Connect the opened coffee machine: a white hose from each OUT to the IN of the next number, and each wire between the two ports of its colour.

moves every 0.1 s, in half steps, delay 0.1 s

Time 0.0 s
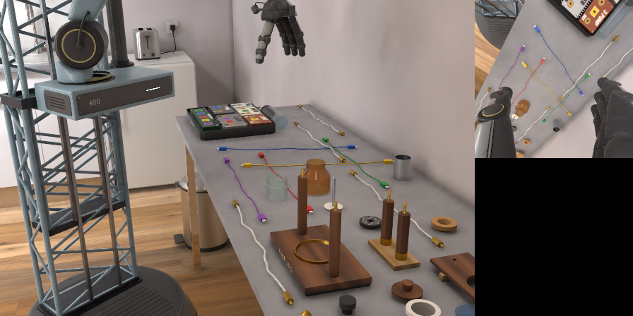C520 R532565679500600500568500574152t500408676i530590678m500590678r470590678e444433637

hold
Ri500503499r500503499
Ri500513494r500513494
Ri500520490r500520490
Ri500528483r500528483
Ri500521485r500521485
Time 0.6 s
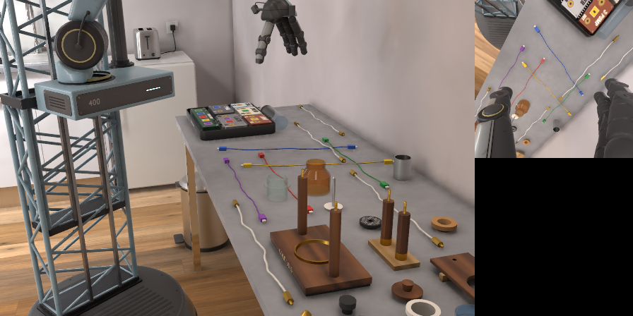C520 R532565679500600500568500574152t500408676i530606671m500590678r470606671e444433637

Ri500511491r500511491
Ri500505496r500505496
hold
Ri500507494r500507494
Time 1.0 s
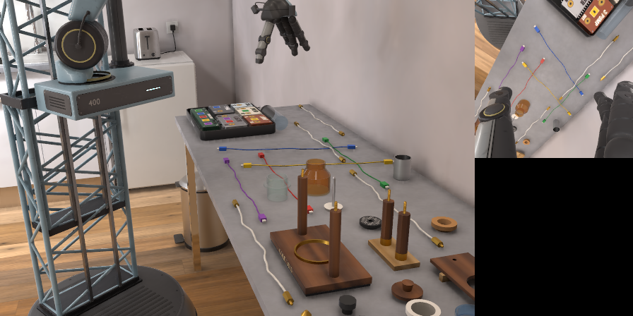C520 R532565679500600500568500574152t500407676i530619662m500590678r470619662e444433637

R500498500t500504500m500497500
R500496500t500507500m500493500
Rt500510500m500490500
Rt500510499m500490499
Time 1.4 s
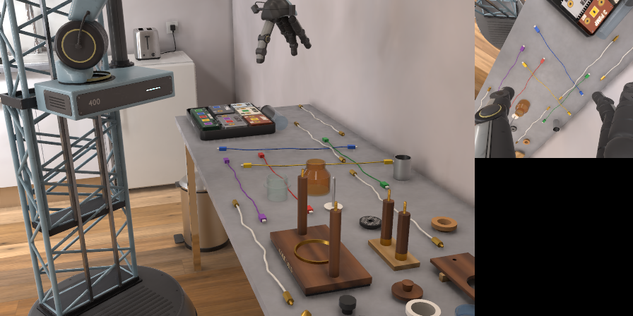C520 R532565680500600500568500574148t500413676i530624657m500585679r470624657e444433637

Rt500510499m500490499
Rt500508500m500490500
Rt500507500m500490500
Rt500506500m500489500
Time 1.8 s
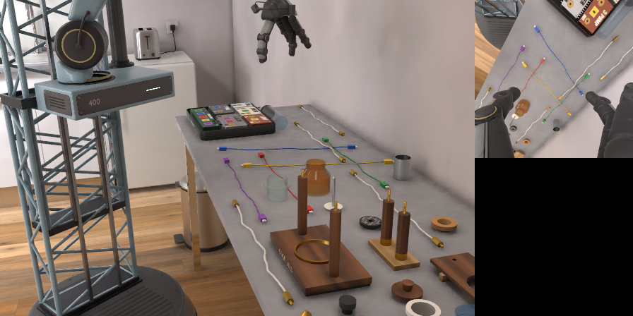C520 R532565680500600500568500574124t500424676i530625657m500572678r470625657e444433637

Rt500507500m500489500
R499500497t500507500m500489500
R500498496t500508499m500489500 B500500501
Rt500508500m500488500 B500500502
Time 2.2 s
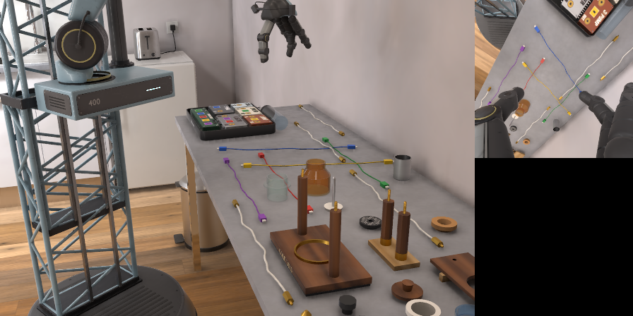C520 R532565679500600500568500574103t500431676i530625657m500558678r470625657e444433637

R502500496t500509499m500488497 B499500504
R503500495500502500500t500509500m500488492 B499500505
R504500491t500509500m500489487 B498500507
R504498487500502500500t500509500m500490485 B498500508
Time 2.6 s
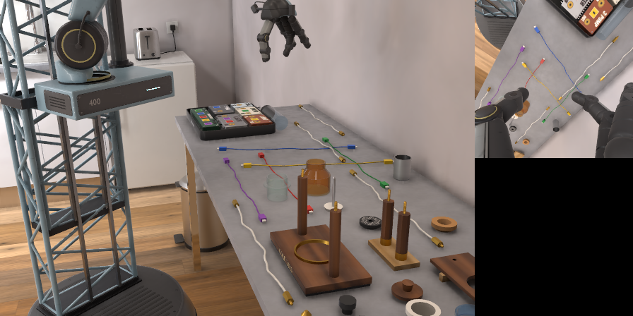C520 R531565680500600500568500574078t500441676i530625657m500542673r470625657e444433638

R506500483500502500500t500509500m500491490 B498500509
R507500481500504500500t500510495m500490495 B499500510
R509500477t500511490m500490499 B498500511
R509500476500504500500t500511486m500489500 B497500512
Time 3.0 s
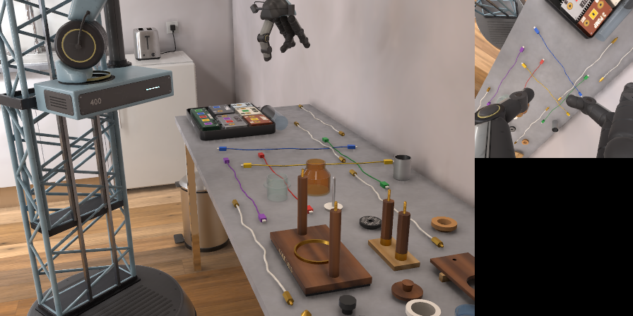C520 R531565681500600500567500574054t500452674i530625657m500530660r470625657e444433639

R510498474500504500500t500510486m500495500 B497500513
R512500470500504500500t500510491m500496500 B497500514
R515500465500506500500t500508496m500498500 B497500515
R513500464500506500500t500507499 B497500516
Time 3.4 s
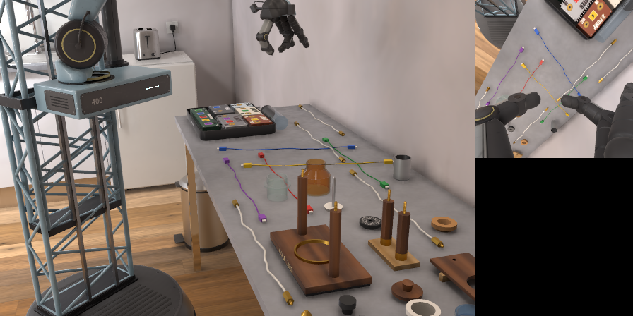C520 R531565682500600500566500575033t500466658i530625657m500522660r470625657e443433640

R513498464500506500500t500506500 B497500518
R514500460500506500500t500506501 B496500519
R516500457498506499500t500505500 B496500519
R515500454498508499500t500505500 B496500520
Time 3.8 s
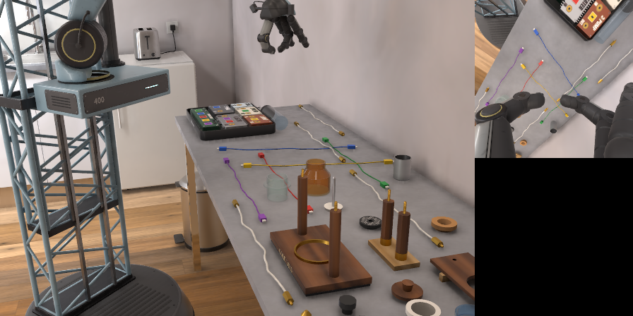C520 R531565683499600500566500575024t500473658i530625657m500521660r470625657e443433642

R519500451500508500500t500501499m500497498 B496500521
R520500450500508500500t500504498i500497503m500491496r500497503 B495500522
R520500450500508500500t500501500i500500499m500501500r500500499 B495500522
R519500447500510500500t500503499i500499501m500497499r500499501 B495500523
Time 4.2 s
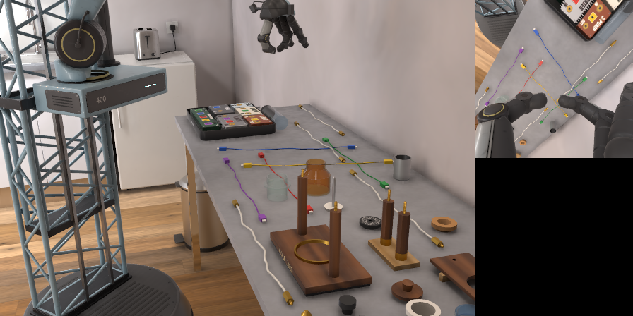C520 R531565684500600500566501576016t500477657i530623658m500516658r470623658e442433644

R522500444500510500500t500500501i500502498m500505502r500502498 B496500523
R523500442500510500500 B495500524
R521498441500508500500 B495500525
R521498441500508500500i500503497r500503497 B495500526
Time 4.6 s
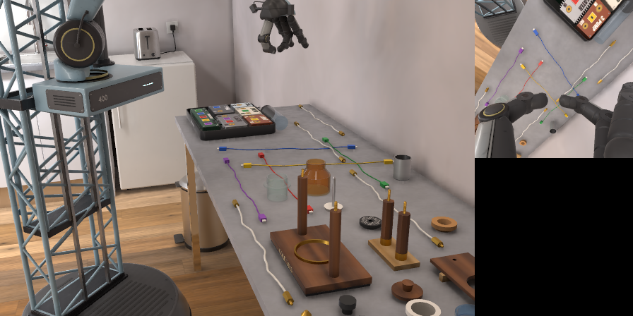C520 R531565684499600500566500575019t500477658i530622659m500520659r470622659e441434646

R521498441498510499500 B495500526
R526502437498512499500 B494500525
R524500436500510500500 B494500526
R524498436500510500500 B495500526
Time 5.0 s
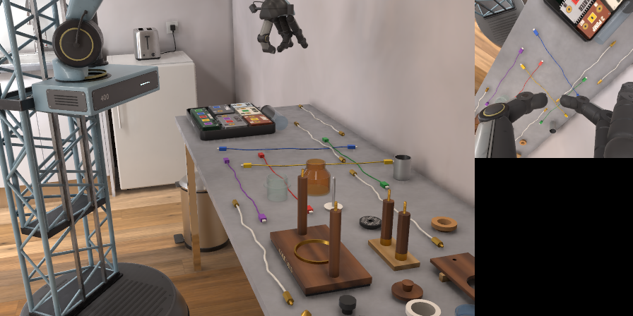C520 R530565685500600500566501575020t500477658i530622659m500521660r470622659e440434649

R524500436500510500500 B495500527
R524500436500512500500 B495500526
R525500434500512500500 B494500527
R525500434498510499500 B494500526
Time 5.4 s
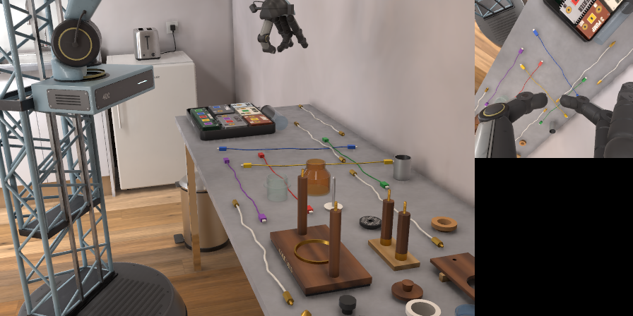C520 R531565685499600500566500575020t500477658i530623659m500521660r470623659e439434651

R524500436498510499500 B495500527
R525498434500510500500 B495500526
R525500434500510500500 B495500526
R524500432500512500500 B494500525
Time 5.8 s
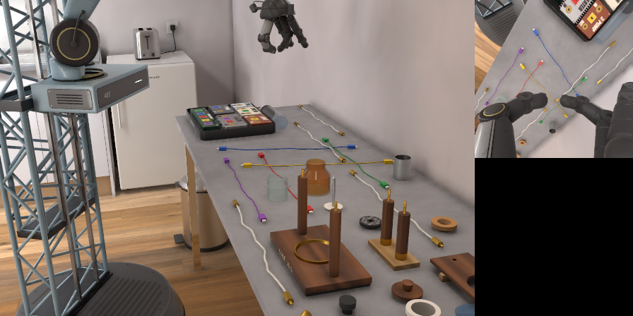C520 R531565684499600500566501575020t500477658i530623659m500521660r470623659e438435653

R523498438501512498500 B495500526
R524498436500510500500 B495500525
R523500438498510499500 B495500525
R523502438498510499500 B495500524
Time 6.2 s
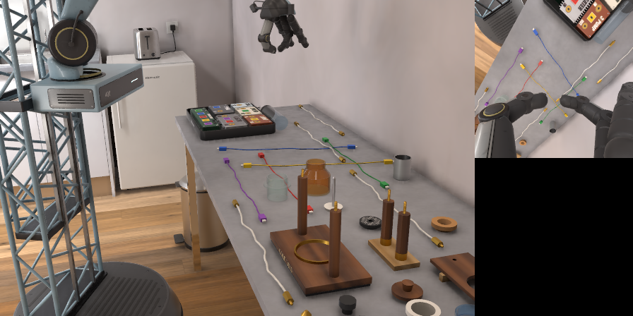C520 R531565684499600500566500575020t500477658i530623659m500521660r470623659e437435655

R520500441500510500500 B495500524
R520500439500510500500 B495500523
R522500440500510500500e507502490 B495500522
R520500443500510500500 B496500521
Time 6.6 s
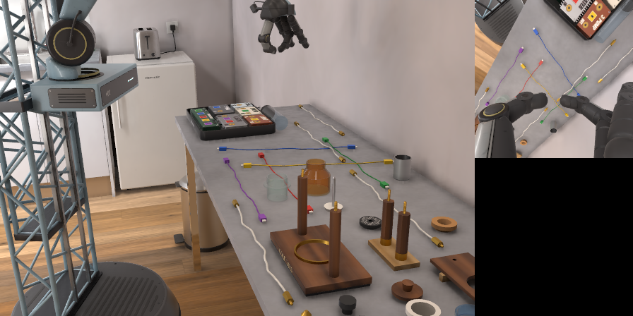C520 R531565683500600500566500575020t500477658i530623659m500521660r470623659e436436656

R520500445500508500500 B496500521
R520500445498508499500 B496500520
R519498447498508499500 B496500519
R516498452500508500500 B496500518
